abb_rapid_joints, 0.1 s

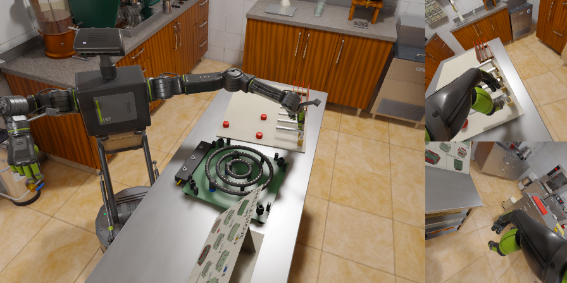R joints 128 67 -96 115 88 -85 49, 441 -280 1167, 0 0 -100, 100 0 0, 24, tips 15 28 125, 23 66 125, 6 66 125, -10 40 66, -22 39 59. L joints 121 79 -122 53 55 -97 121, 315 800 1032, 16 25 -95, 83 -55 -1, 28, tips 15 -25 124, 24 -68 126, 7 -68 125, -10 -40 66, -21 -39 59. Torso joints 411. Base. Camera 1304 0 1948, -71 26 -65, 32 95 3
T_ROB_R: MoveAbsJ [128.5,66.6,-96.2,115.3,88.3,-85.3,48.7], vmax, fine, tool0;
T_ROB_R: g_MoveTo 23.6;
T_ROB_R: Set_thumb [15.2,27.5,124.6];
T_ROB_R: Set_index [23.4,66.1,125.0];
T_ROB_R: Set_middle [6.3,66.1,125.1];
T_ROB_R: Set_ring [-9.7,40.2,65.7];
T_ROB_R: Set_little [-21.6,39.3,59.3];
T_ROB_L: MoveAbsJ [121.3,79.1,-121.9,53.1,54.6,-96.7,121.2], vmax, fine, tool0;
T_ROB_L: g_MoveTo 27.8;
T_ROB_L: Set_thumb [14.9,-25.5,124.4];
T_ROB_L: Set_index [23.8,-68.3,125.5];
T_ROB_L: Set_middle [6.7,-68.2,125.5];
T_ROB_L: Set_ring [-10.3,-40.2,66.1];
T_ROB_L: Set_little [-21.1,-39.4,59.3];
Set_torso [410.7];
Set_base [0.0,0.0,0.0];

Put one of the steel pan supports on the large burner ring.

T_ROB_R: g_MoveTo 23.9;
T_ROB_R: Set_thumb [14.5,27.2,124.7];
T_ROB_R: Set_index [23.4,66.2,124.9];
T_ROB_R: Set_ring [-9.7,40.2,65.8];
T_ROB_R: Set_little [-21.4,39.3,59.4];
T_ROB_L: MoveAbsJ [118.0,79.7,-122.0,53.5,56.1,-94.3,123.2], vmax, fine, tool0;
T_ROB_L: g_MoveTo 27.4;
T_ROB_L: Set_thumb [15.0,-25.7,124.4];
T_ROB_L: Set_index [23.8,-68.7,125.5];
T_ROB_L: Set_ring [-9.9,-39.8,65.7];
T_ROB_L: Set_little [-21.3,-39.0,58.7];
Set_base [-0.1,0.1,0.0];
